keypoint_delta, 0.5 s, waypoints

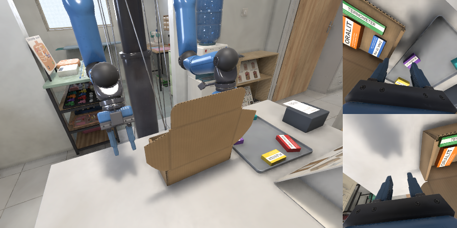R -161 334 377, 17 91 -39, 92 0 40, 40. L 182 346 519, 5 99 -11, 72 4 69, 59. Base. Camera 1234, -3 51 86, 100 5 0

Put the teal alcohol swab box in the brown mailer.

R500500500499500500499500500 L608510602461502533535497480 B500500500
